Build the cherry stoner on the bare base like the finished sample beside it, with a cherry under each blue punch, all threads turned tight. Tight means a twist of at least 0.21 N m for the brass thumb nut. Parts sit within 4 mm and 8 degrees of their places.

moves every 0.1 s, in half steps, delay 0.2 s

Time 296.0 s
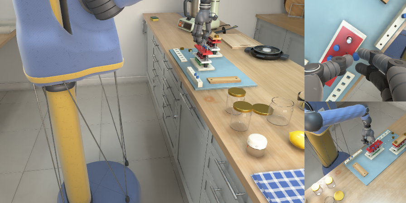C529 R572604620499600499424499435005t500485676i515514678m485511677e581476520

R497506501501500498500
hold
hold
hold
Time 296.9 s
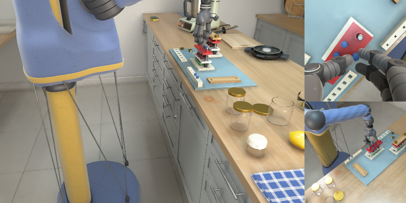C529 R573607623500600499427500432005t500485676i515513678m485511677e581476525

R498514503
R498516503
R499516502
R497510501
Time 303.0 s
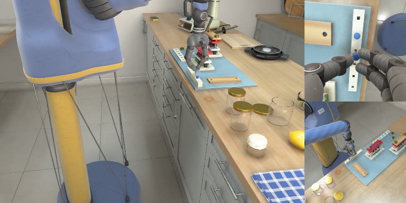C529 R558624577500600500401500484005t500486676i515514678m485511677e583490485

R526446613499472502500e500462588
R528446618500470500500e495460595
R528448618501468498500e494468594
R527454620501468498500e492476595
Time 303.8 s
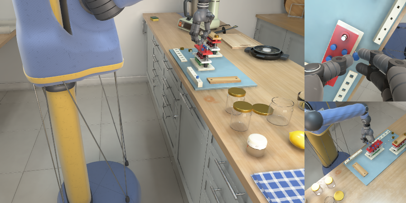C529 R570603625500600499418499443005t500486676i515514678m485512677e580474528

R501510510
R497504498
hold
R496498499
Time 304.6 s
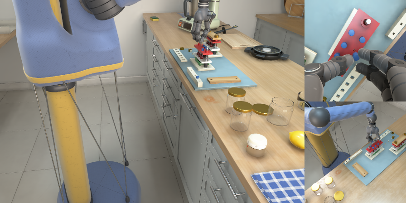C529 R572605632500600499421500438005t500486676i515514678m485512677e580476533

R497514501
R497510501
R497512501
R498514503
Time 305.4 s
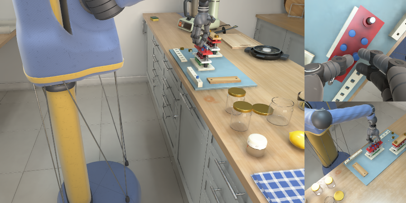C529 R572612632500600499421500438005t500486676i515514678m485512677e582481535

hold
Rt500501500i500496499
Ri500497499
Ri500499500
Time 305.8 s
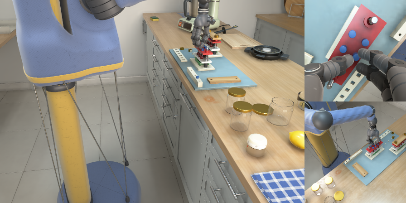C529 R573613632500600499421500438005t500486676i515514678m485512677e582481534

R497500501t500500499i500501500m500501500
Rt500498500i500503500m500503500
R496496502m500502500
hold
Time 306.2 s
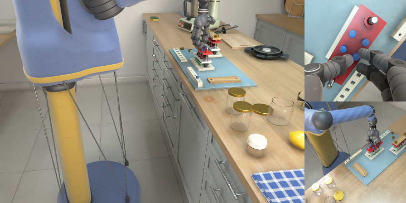C529 R573613632500600499421500438007t500485676i515515678m485513677e582481534

Rt500499500m500501500
Rt500499500m500502501
Rt500499500
R497496501t500495500i500504500m500506501
R497486501t500495500i500505500m500506500
R497474498i500504500m500505500
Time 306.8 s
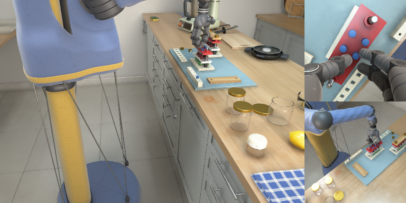C529 R573613632500600499421500438011t500482676i515517678m485515678e582481535

R494462484500504500500t500498500
R489456462500508500500e495476456
R483464427500516500500e498480427
R478478399500524500500e501492400
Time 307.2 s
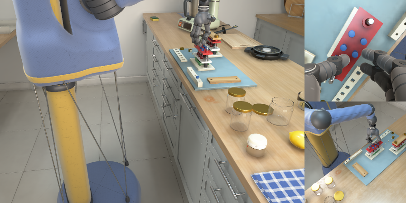C529 R572607630500600500420500440022t500477676i515521678m485521678e581477529

R476494384499526502500e502506387
R476506379499526502500e501514386
R476518384499528502500e499522389
R475526385499528502500e495526391
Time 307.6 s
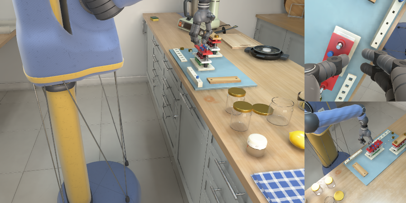C529 R568604607501600500411501455022t500477676i515521678m485521678e581476505

R475536388497526501500
R476544391498524499500
R479558400498522499500
R482568411499520502500e495558420
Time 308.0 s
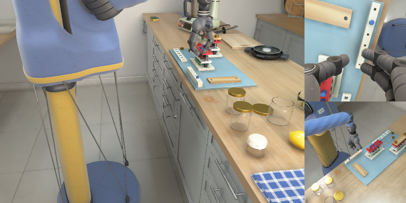C529 R564609584500600500404500472022t500477676i515521678m485521678e580480487

R487566444499514502500e501550451
R493558471498508499500e507544478
R494538491e508530495
R496518499e503516495
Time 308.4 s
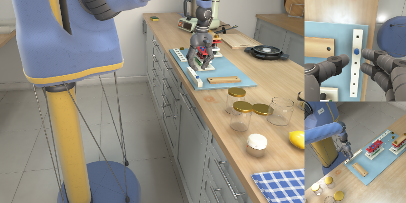C529 R560625565500600500401500487022t500477676i515521678m485521678e580494471

R497502501500500500500
hold
R497496501
hold
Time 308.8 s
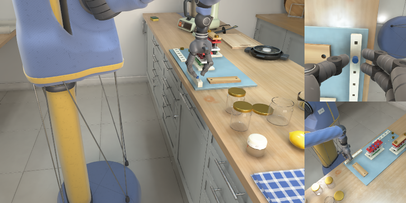C529 R560630564500600500401500488022t500477676i515521678m485521678e580495471

hold
hold
R496502502
R496506502
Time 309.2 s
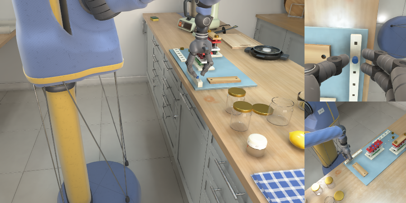C529 R560630564500600500401500487022t500477676i515521678m485521678e580495471

R498514503
R498520503
R497516501
hold
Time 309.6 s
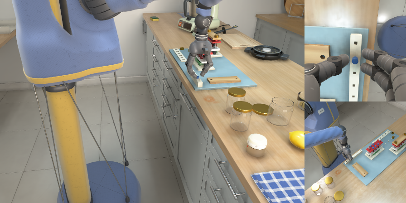C529 R560632564500600500401500487022t500477676i515521678m485521678e582498472

hold
hold
Rt500505500i500495500m500496500
hold
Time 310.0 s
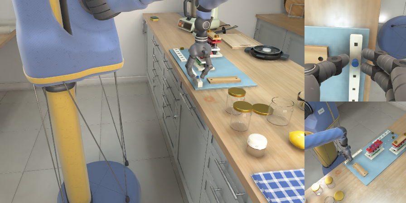C529 R560634564500600500401500487022t500477676i515521678m485521678e582498472

Ri500495500m500496500
Rt500505500i500495500m500495500
Rt500505500i500495500
Rm500495500
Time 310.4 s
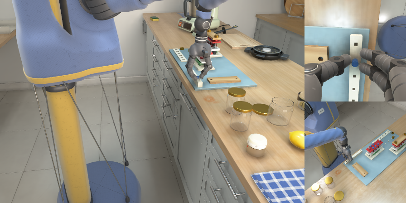C529 R560634564500600500401500487013t500482676i515517678m485517678e582498472

Rt500502499i500498499m500499499
Rt500503498i500496498m500497498
hold
Rt500504499i500495499m500495499
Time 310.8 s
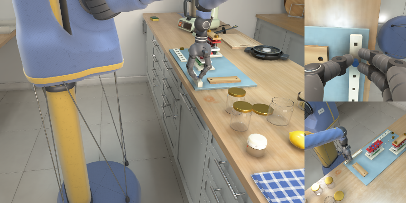C529 R560634564500600500401500487007t500485677i515514679m485515678e582498472

Ri500495498
hold
hold
R499482502
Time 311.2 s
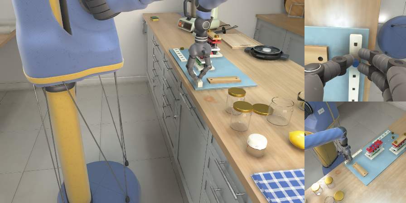C529 R560634564500600500401500488006t500486676i515514678m485515678e582498472

R499466502
R496452502
R495446508e487466491
R502446537500506500500e496464524
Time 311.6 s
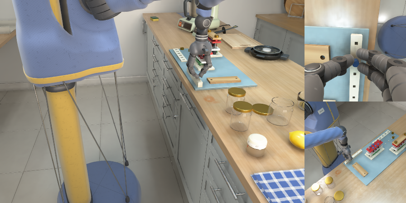C529 R560629564500600500401500487004t500486676i515510676m485515678e580495470

R507450574500514500500e508464560
R513452604500520500500e514466593
R515452622500524500500e515470605
R517454628500524500500e513474609
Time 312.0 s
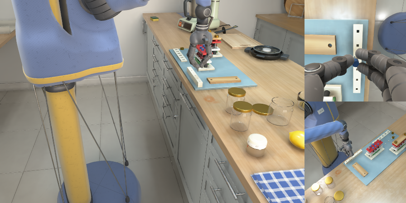C529 R562618575500600500400500495003t500486676i515509676m485515678e581486484

R515456627500524500500e508478608
R514458624500526500500e505484606
R515460627501526498500e500488605
R516466632501526498500e498492609
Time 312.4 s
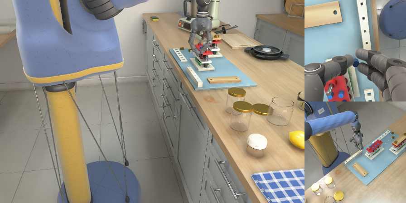C529 R566609603500600499401500513003t500486676i515509676m485515678e583480509

R515474627501524498500e496500605
R512488606503520499500e496508586
R509506573503514499500
R505512537501508498500
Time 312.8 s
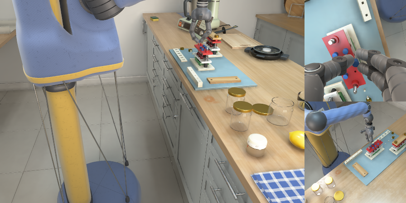C529 R570602631500600499405500532003t500486676i515509676m485515678e581478533

R499510509
hold
hold
R497498501501500498500
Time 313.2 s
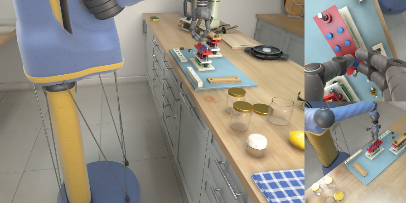C529 R571605638500600499407500537003t500486676i515509676m485515678e582480538

hold
R499500502
R499508502
R500516500
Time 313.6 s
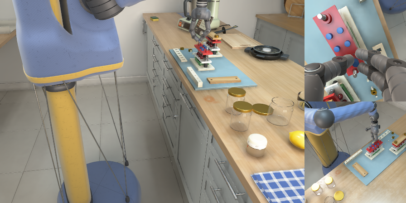C529 R571605638500600499407501537003t500486676i515509676m485515678e582481538

R500516500
R497510501
R497512501
R497514501
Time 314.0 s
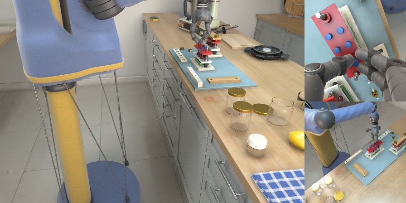C529 R572608638500600499407501537003t500486676i515509676m485515678e582483538

R497518501m500494498
R498516499
R498510499
hold
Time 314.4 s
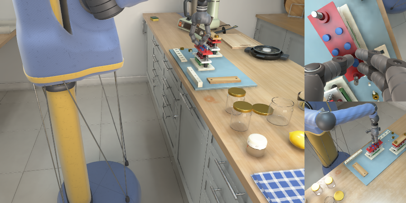C529 R572612638500600499407501537003t500486676i515509676m485515678e583486539

hold
hold
R496498502t500502499m500497499
R496500502t500501500m500499500
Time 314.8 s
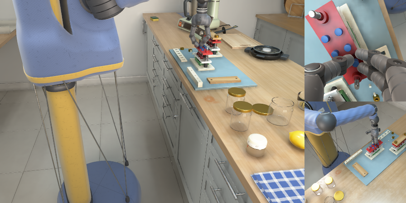C529 R572613638500600499407501537003t500486676i515509676m485515678e584486538

R497498501t500498500i500502500m500502500
R497496501t500497500i500503500m500503500
Rt500497500i500504500
hold
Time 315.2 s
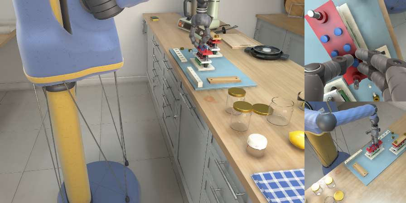C529 R572613638500600499407501537006t500485677i515510676m485516679e584486538

Rt500498500i500503501m500500499
Ri500503502m500499500
R497496501t500496500i500507502m500503500
R497486501t500488500i500515501m500512500
R498472499t500487500i500515500m500513500e495484492
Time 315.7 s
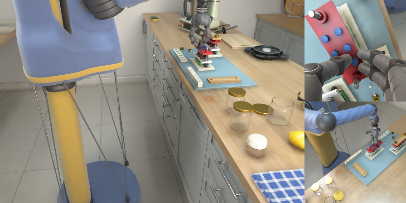C529 R572613638500600499407501537012t500482676i515515678m485517678e584486538

R500454488500506500500e493472478
R509442472500514500500
R523446436500530500500
R537462400500548500500e506494392
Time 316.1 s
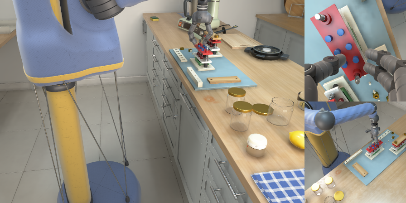C529 R572606636500600500408501540038t500469677i515530678m485530678e582480533

R544484381500556500500e508510378
R546506379500558500500e507524380
R543526383500558500500e505536386
R542538389500556500500e502542391
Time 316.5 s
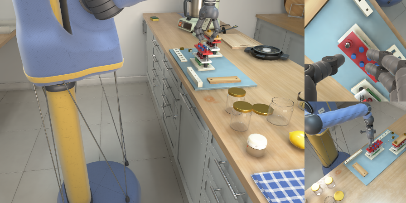C529 R581600613500600500428500570040t500468677i515531678m485531678e583481507

R540550392498554499500e500550397
R539564396498550499500e498556408
R533580409500542500500e499560425
R528590425500536500500
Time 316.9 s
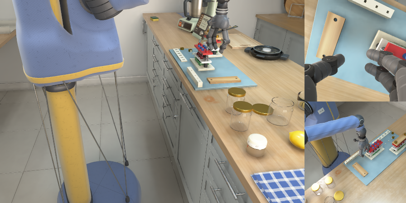C529 R590609591500600500459500591040t500468677i515531678m485531678e583488489

R516584453498524499500
R507570478498512499500
R501542496
R497516501
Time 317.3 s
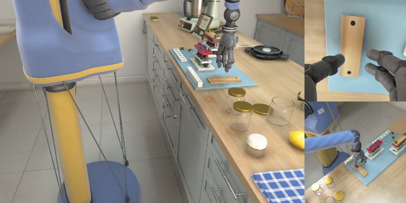C529 R596630574500600500486500599040t500468677i515531678m485531678e584504476

R496502499
hold
hold
hold
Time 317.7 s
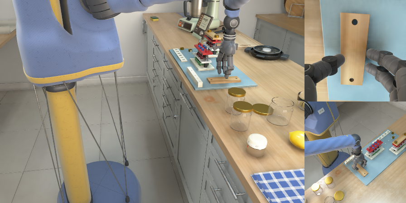C529 R597634573500600499487501599040t500468677i515531678m485531678e585505476

hold
hold
R497500501
R496504499
R496514499
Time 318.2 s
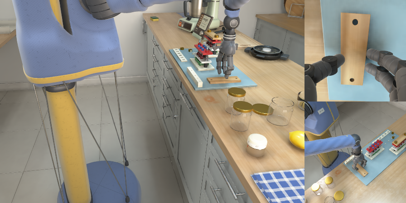C529 R597634574500600500487501599040t500468677i515531678m485531678e585505476

R497518501e503510502
R499512502
hold
hold
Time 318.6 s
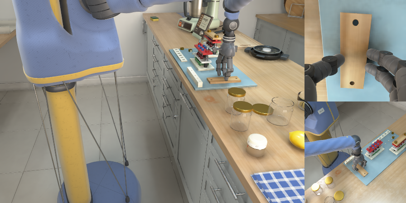C529 R597637573500600499487501599040t500468677i515531678m485531678e585507477

hold
R496498499t500505500i500495500m500495500
R497500501
Rt500505500m500495500
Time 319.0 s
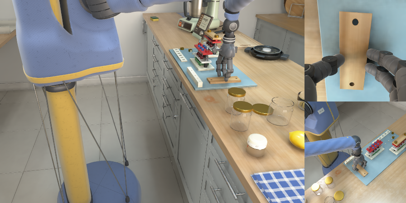C529 R597638573500600500487500599038t500469677i515530678m485530678e585507476

Rt500501500i500499500m500499500
Rt500508497i500495498m500494498
Rt500515495i500489497m500489496
Rt500521492i500485495m500484494
Rm500484495
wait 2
R497490501
R496482502500498500500
R497462512500492500500
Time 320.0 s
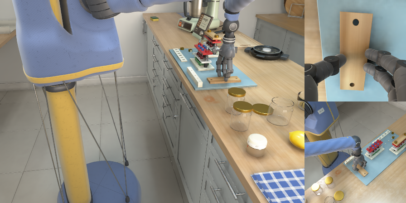C529 R597638573500600500487500599034t500471677i515527678m485527678e585507476

R499444528500482500500
R500424555500464500500e500452543
R500414581498446499500e503440569
R496412598498434499500e502440588
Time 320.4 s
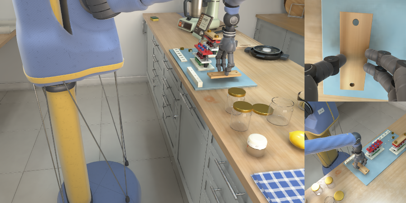C529 R597629577500600500477500597034t500471677i515527678m485527678e585503478

R490418603497428501500e500442591
R481424602500426500500e496446590
R469430599500426500500e492448585
R456438593500424500500e490454584
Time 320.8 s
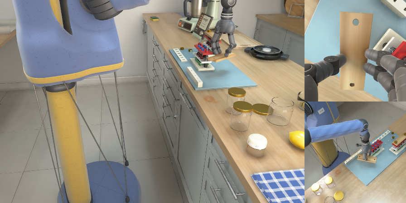C529 R596611599500600499432501573034t500471677i515527678m485527678e585489496

R446446589500424500500e487458582
R439456586500426500500e483462580
R433468580500430500500e484470576
R442494563500442500500e492488564
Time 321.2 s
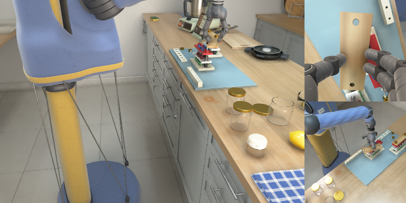C529 R585598621500600499402500517034t500471677i515527678m485527678e581475519

R458516542500460500500e499504545
R478522519502480501500
R492512505
R498504499500500500500
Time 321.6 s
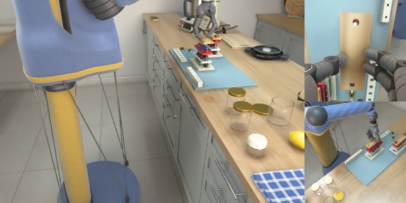C529 R576599631500600499401500485034t500471677i515527678m485527678e580474530

hold
hold
hold
R496498502
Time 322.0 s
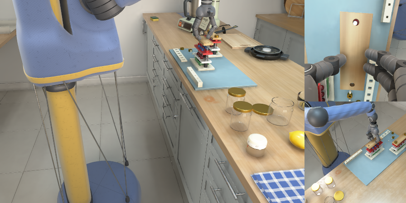C529 R576600631500600499401500485034t500471677i515527678m485527678e580474530

R499502502
R501506503
R499508502
R496508502
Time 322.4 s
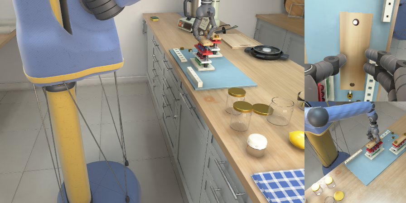C529 R576601631500600499401500485034t500471677i515527678m485527678e580475530

R496508502
R497508501
R496508499
R494508501
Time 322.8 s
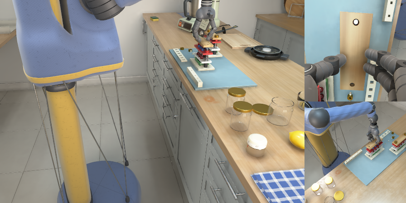C529 R576604631500600499401500485034t500471677i515527678m485527678e581477531

R496508502
R497508501
R497508501
R497504501
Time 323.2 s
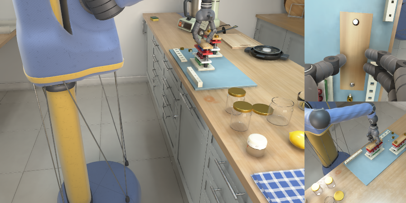C529 R576606631500600499401500485034t500471677i515527678m485527678e581478532

hold
hold
hold
R496502502
R497504501
